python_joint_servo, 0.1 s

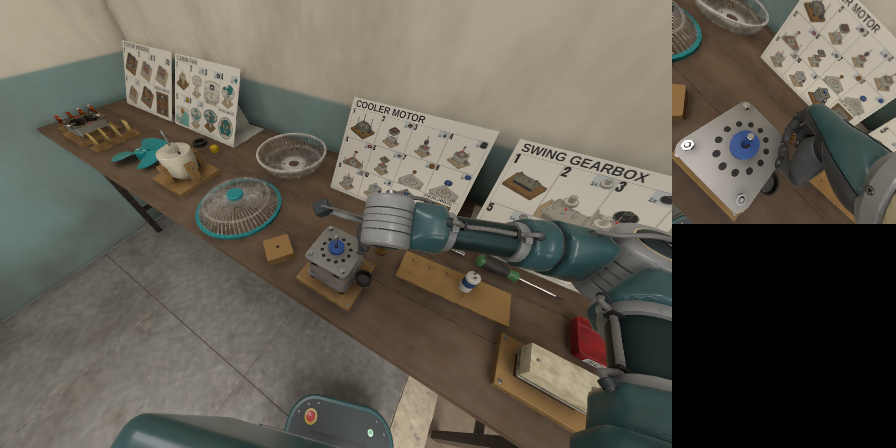R joints 80 33 -86 126 48 -91 97, 450 20 113, -6 12 -99, 100 -5 -7, 0, tips 17 37 106, 19 58 107, 7 45 63, -10 42 56, -22 42 51. Torso joints 646. Base. Camera 128 14 564, 63 13 -76, 20 -98 0
arm.servo_j([1.390, 0.571, -1.504, 2.205, 0.840, -1.589, 1.692])
arm.gripper.move(0.000)
arm.move_thumb(0.017, 0.037, 0.106)
arm.move_index(0.019, 0.058, 0.107)
arm.move_middle(0.007, 0.045, 0.063)
arm.move_ring(-0.010, 0.042, 0.056)
arm.move_little(-0.022, 0.042, 0.051)
torso.move(0.646)
base.move(0.000, 0.000, 0.000)

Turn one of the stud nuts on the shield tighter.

arm.servo_j([1.388, 0.554, -1.503, 2.195, 0.847, -1.620, 1.724])
arm.move_thumb(0.021, 0.059, 0.090)
arm.move_index(0.023, 0.038, 0.092)
arm.move_little(-0.021, 0.041, 0.051)
